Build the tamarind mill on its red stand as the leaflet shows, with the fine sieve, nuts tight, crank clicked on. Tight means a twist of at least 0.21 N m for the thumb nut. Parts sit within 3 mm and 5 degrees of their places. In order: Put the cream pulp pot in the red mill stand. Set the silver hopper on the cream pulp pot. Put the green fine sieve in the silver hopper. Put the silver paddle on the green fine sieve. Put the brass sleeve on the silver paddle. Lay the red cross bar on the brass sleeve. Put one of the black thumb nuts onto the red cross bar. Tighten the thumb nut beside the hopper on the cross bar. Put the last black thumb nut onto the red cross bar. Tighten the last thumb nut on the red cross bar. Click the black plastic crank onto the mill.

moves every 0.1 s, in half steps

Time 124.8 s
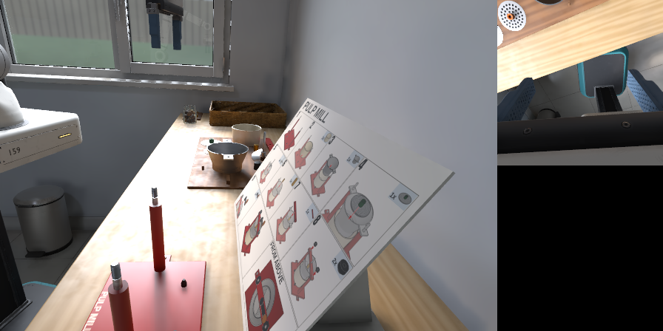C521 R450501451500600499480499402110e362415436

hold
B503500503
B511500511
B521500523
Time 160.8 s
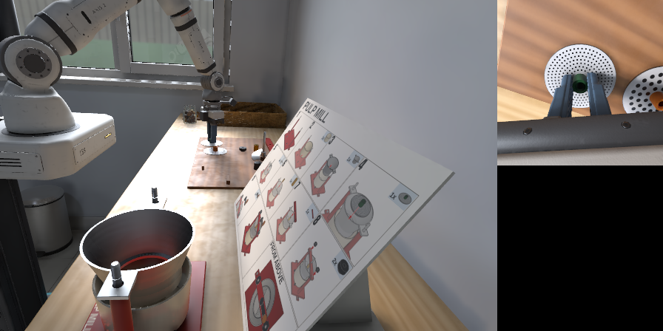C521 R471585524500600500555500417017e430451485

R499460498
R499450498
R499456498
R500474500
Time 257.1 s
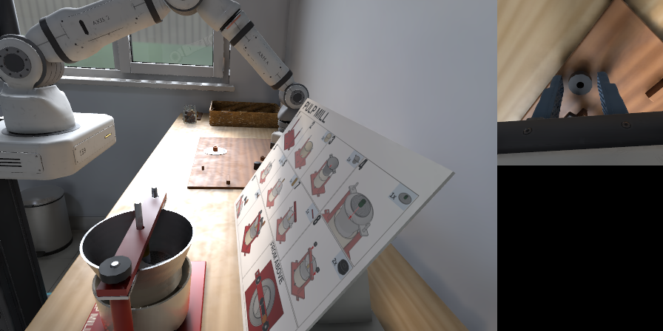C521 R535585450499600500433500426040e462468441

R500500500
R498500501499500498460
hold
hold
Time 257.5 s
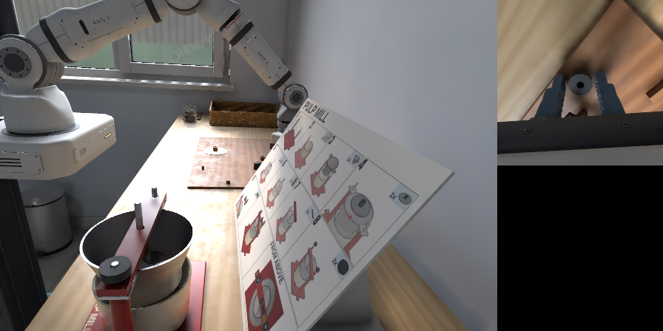C521 R535585451500600499433500426031e462468442

hold
hold
hold
R500496500
R500476500
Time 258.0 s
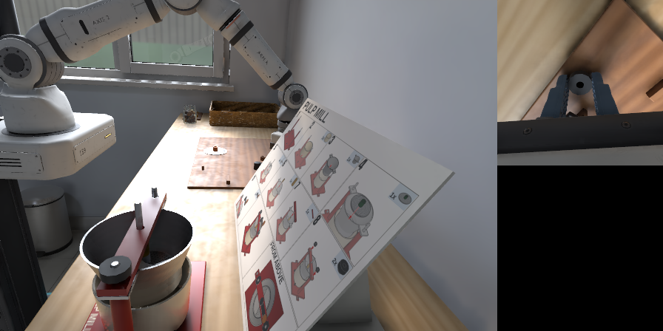C521 R535585451500600500433500426027e462468442

R500456500
R500444500
R499450498
R500470500
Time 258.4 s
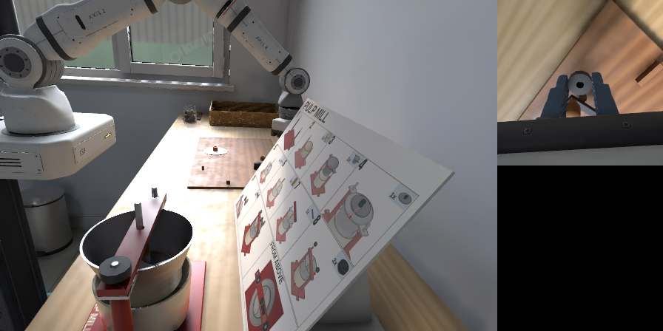C521 R535575450500600500433500426027e459462441

hold
R500498500
hold
R500498500
hold
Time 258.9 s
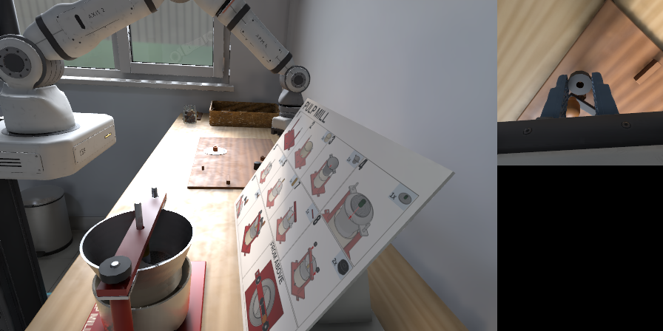C521 R535574450500600499433500426027e459461441

R492492491502496499500
R478480471502486499500
R464464447500476500500
R454454430499468503500
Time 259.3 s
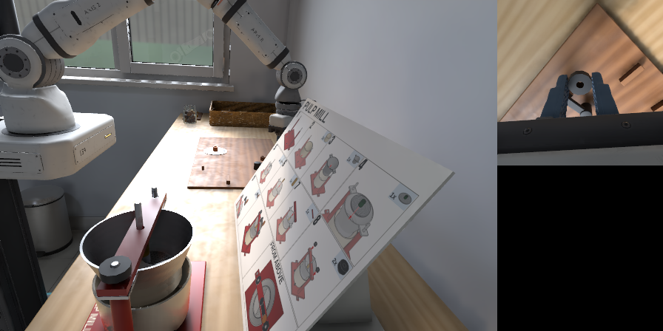C521 R531570445501600500440501420027e456456438

R449450421501462502500
R448448417500460500500
R447450415500460500500
R447454415498460501500
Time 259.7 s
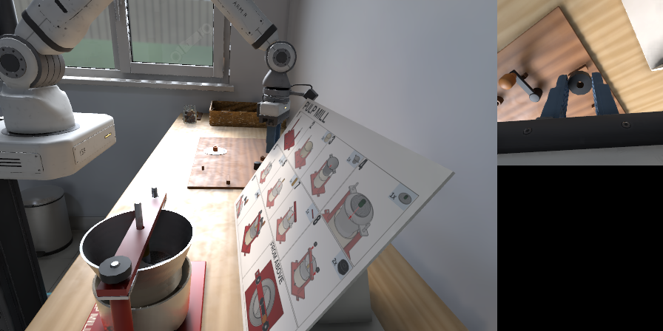C521 R520560428501600501465501406027e446443429

R446462413498462501500
R444466410498462501500
R444470410498460501500
R443474408500460500500
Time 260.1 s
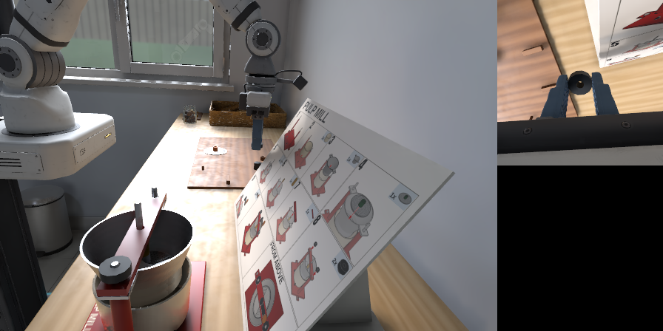C521 R509552409500600500493500400027e436435420

R443480408500462500500
R443484408498462501500
R441486409498460501500
R441486409498460501500
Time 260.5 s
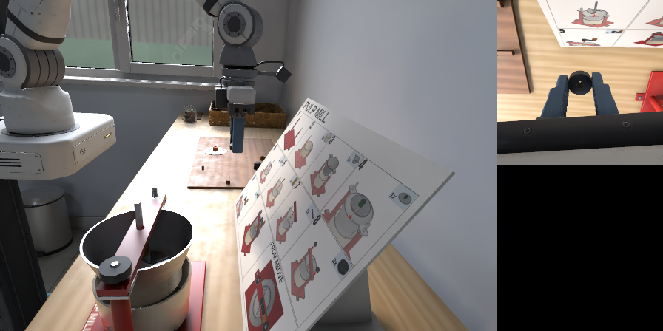C521 R497549390500600500521500402027e428430412

R440488407498460501500
R442490406498460501500
R443490408500460500500
R443490408500462500500
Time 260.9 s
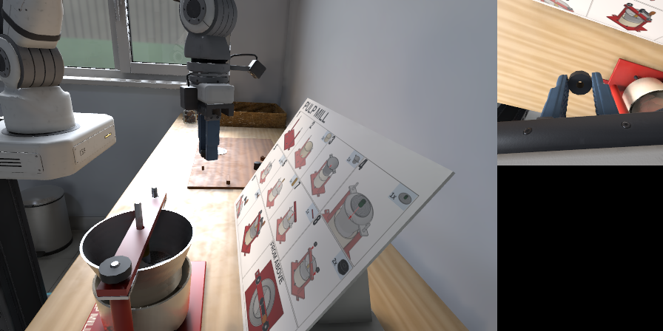C521 R485546370500600500549500413027e421428404

R444488405498462501500
R448488405498460501500
R458486413498464501500
R468486431500472500500
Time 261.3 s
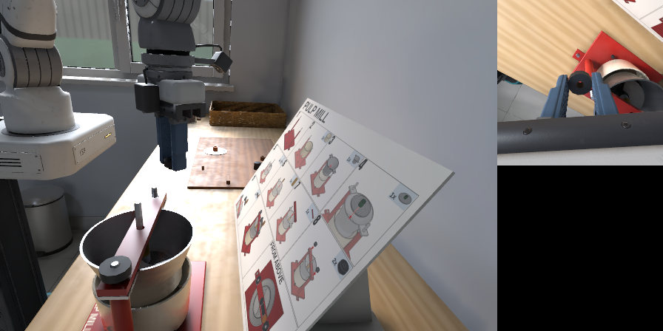C521 R475544353499600500568501427027e416428397

R481490456500482500500
R492496479
R497500495498498501500
hold
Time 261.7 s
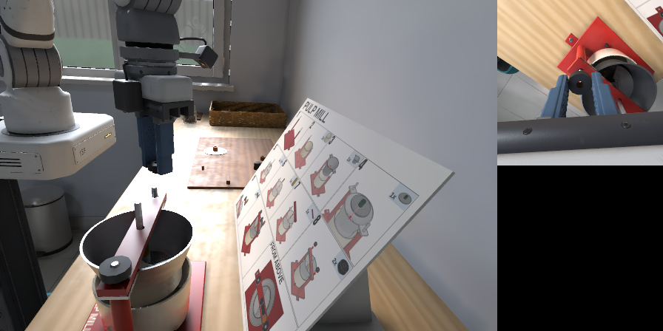C521 R471543345499600500576501435027e414428394

hold
R497516495
R492530491
R493532492
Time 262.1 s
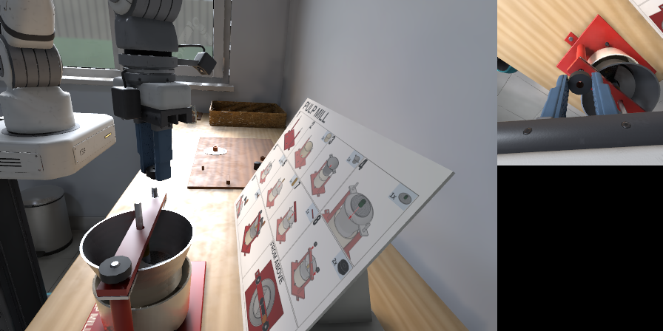C521 R470545344499600500576501435027e415429393

R498522497
R500520500
R500522500
hold
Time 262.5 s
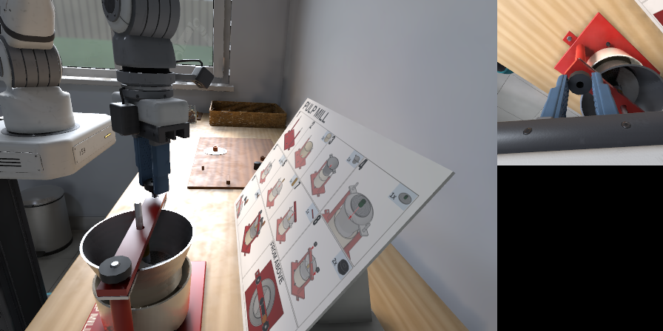C521 R470550343499600499576500435027e417431391

R500506500
hold
hold
R501502502500546500500
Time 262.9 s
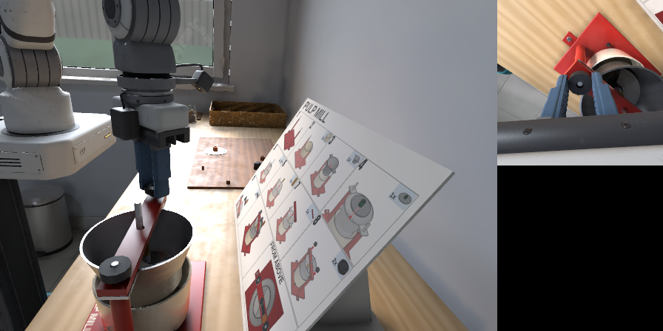C521 R470551343499600500576501435027e417431391

R501502502501592497500
R501502502502612499500
R501502502500614500500
R501502502500614500500
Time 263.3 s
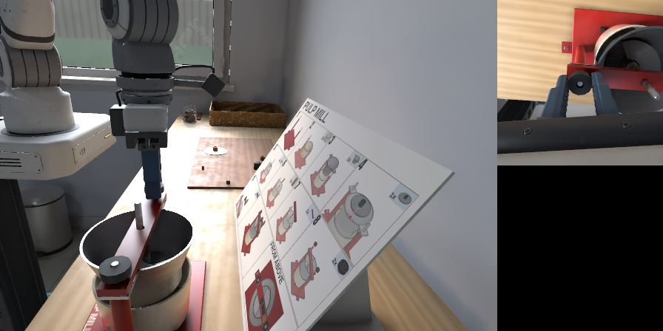C521 R470551343500600500524500403027e417431391

R501500502500614500500
R501500502500614500500
R501500502502614499500
R501502502502614499500
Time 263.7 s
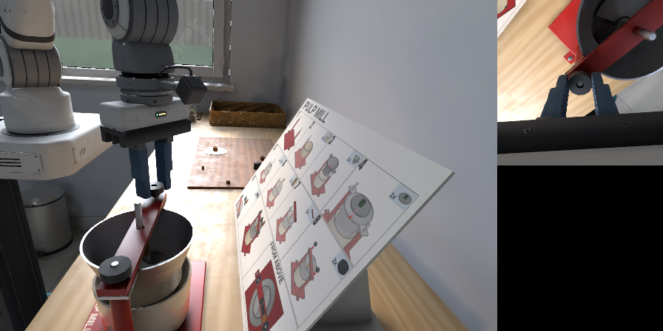C521 R470551343500600500437500422027e417431391

R501502502501614502500
R501502502503614501500
R501502502502612499500
R501502502500612500500
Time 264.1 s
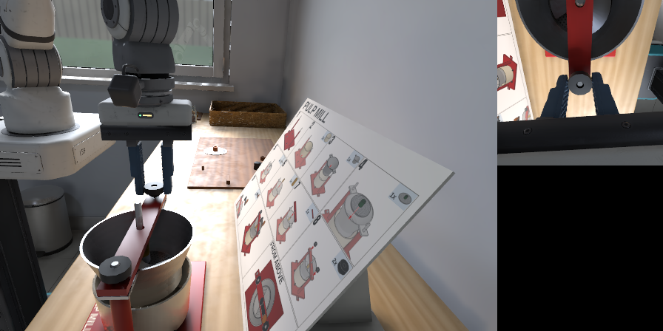C521 R470551343500600500400500493027e417431391

R501502502500614500500
R501502502502614499500
R501502502502614499500
R501502502500614500500
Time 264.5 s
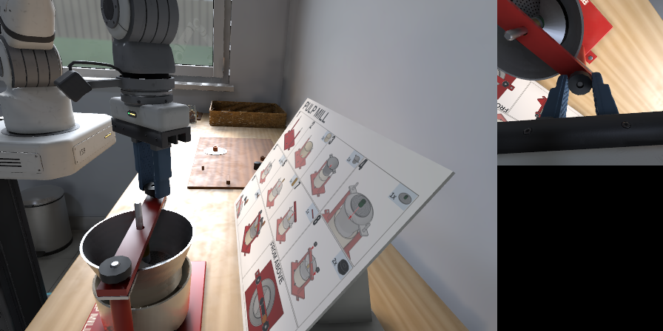C521 R470551343500600500427500568027e417431391

R501500502500612500500
R501500502502612499500
R501500502502614499500
R501500502500614500500
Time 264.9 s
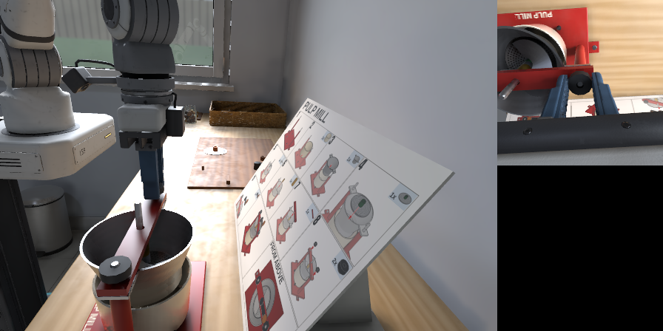C521 R470551343500600499500501600027e417431391

R501500502501606502500
R501500502502568499500
hold
hold
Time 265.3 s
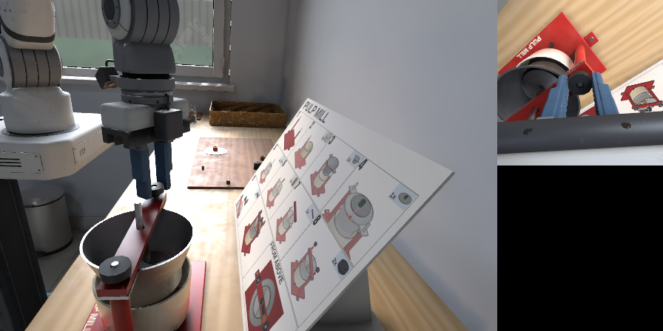C521 R470551343500600499549501587027e417431391

hold
R501500502502500499510
R501500502502500499508
hold
hold
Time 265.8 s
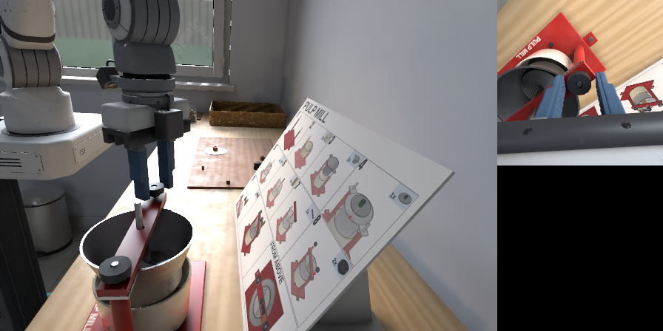C521 R470551344500600500549500587035e417431391

R499500498500476500500
R499500498500434500500
R500498500500404500500
R500498500500394500500
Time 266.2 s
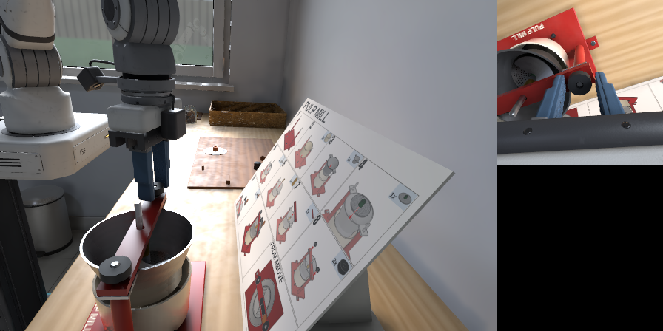C521 R470551343500600500511500599035e417431391

R500498500499392498500
R500500500499392498500
R500500500500392500500
R498500501500392500500
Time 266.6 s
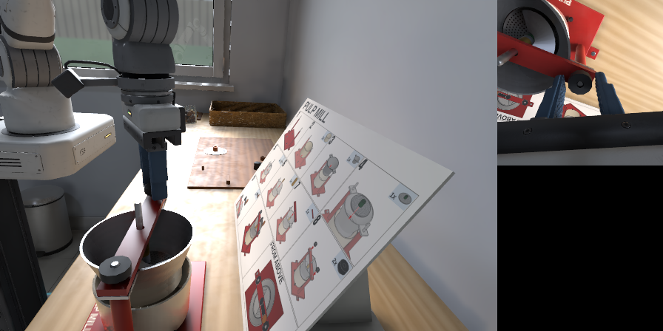C521 R470551343500600500445501584035e417431391

R500500500500392500500
R500500500500392500500
R500500500500392500500
R500500500500392500500
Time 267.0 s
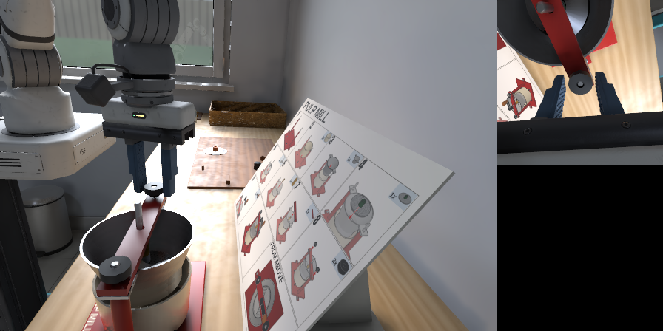C521 R470551344500600500401500511035e417431391

R500498500499392498500
R500498500499392498500
R500500500500392500500
R498500501500392500500
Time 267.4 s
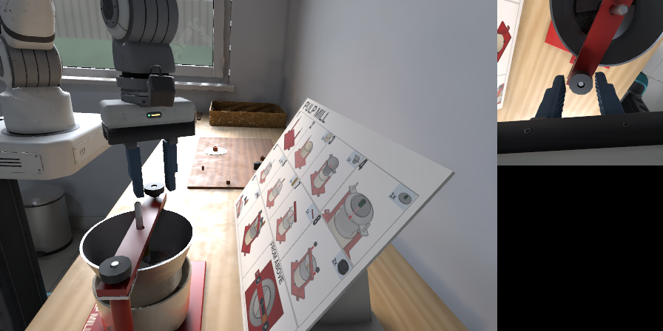C521 R470551344500600500422500438035e417431391

R500500500500392500500
R500500500500392500500
R500500500500392500500
R500500500499392498500
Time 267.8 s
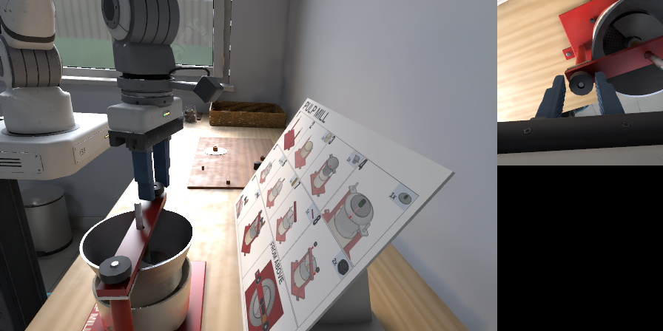C521 R470551344500600501489501401035e417431391

R500498500499392498500
R500500500499392498500
R500500500500392500500
R499500498500392500500
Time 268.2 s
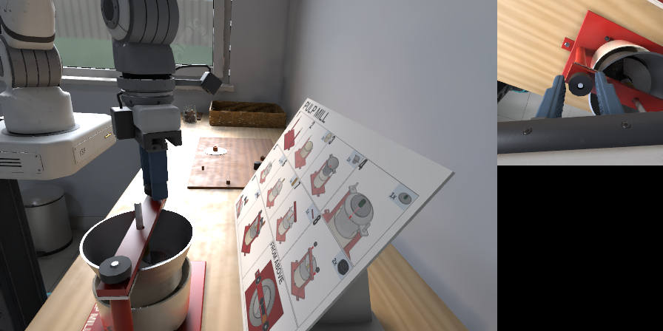C521 R470551344500600501562500422035e417431391

R499498498499392498500
R500500500499392498500
R500500500500414500500
R500500500500456500500
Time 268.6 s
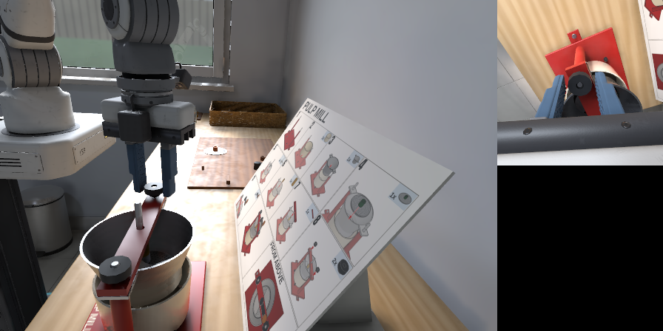C521 R470551344500600501599500484035e417431390

hold
hold
hold
R500500500500500500465
hold
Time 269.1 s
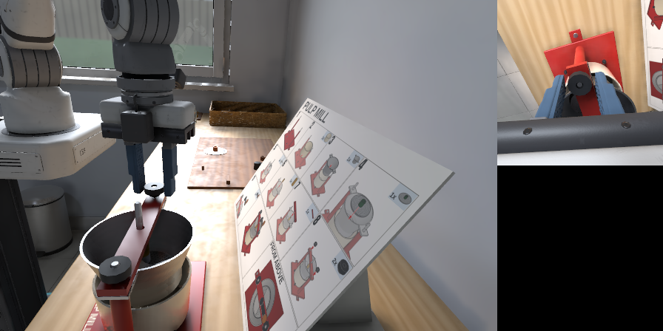C521 R470551343500600500599500489035e417431390

hold
hold
hold
hold
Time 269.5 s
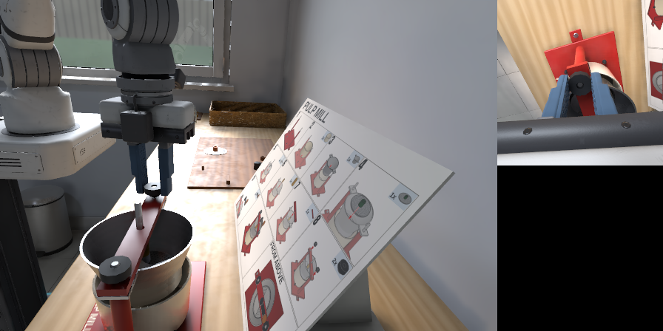C521 R470551344500600501599500489025e417431390

R500500500500524500500
R500500500500566500500
R500500500500596500500
R500500500500606500500
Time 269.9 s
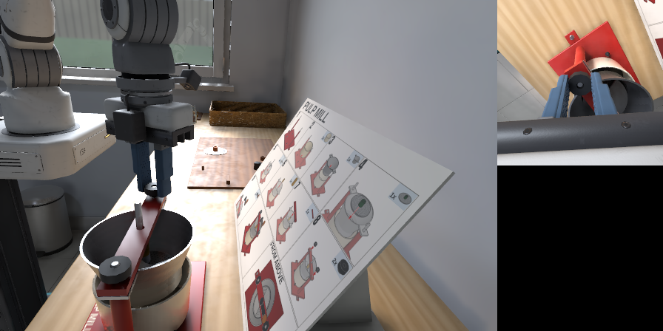C521 R470551343500600500587500451025e417431391

R500500500501608502500
R500500500501608502500
R500500500501608502500
R500500500501608502500
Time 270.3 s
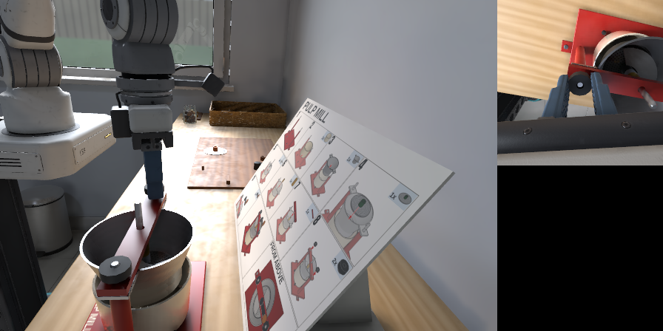C521 R470551343500600500527500404025e417431391

R501500502501608502500
R501500502503608501500
R499500503503610501500
R499500503503610501500
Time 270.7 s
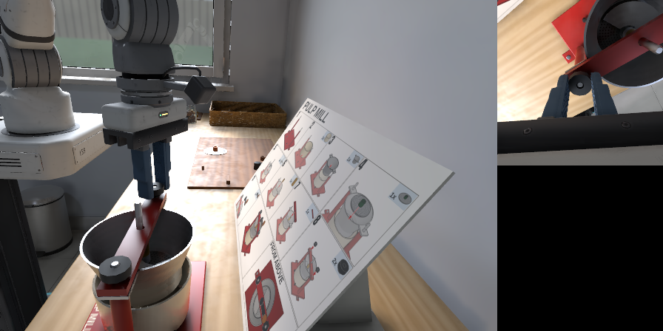C521 R470551343500600499451500413025e417431391

R499500503503608501500
R499500503503608501500
R499500503503608501500
R501500502502608499500
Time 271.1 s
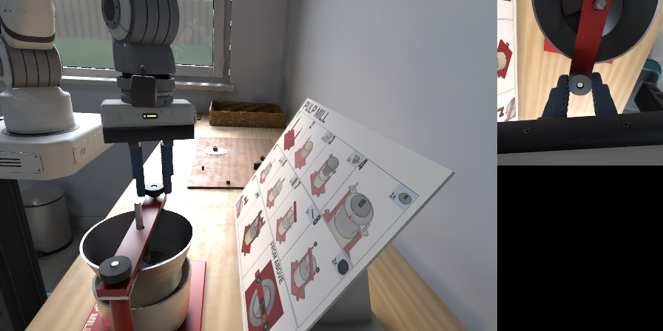C521 R470551343500600499407500464025e417431391

R501500502502608499500
R501500502502608499500
R501500502502608499500
R501500502502610499500
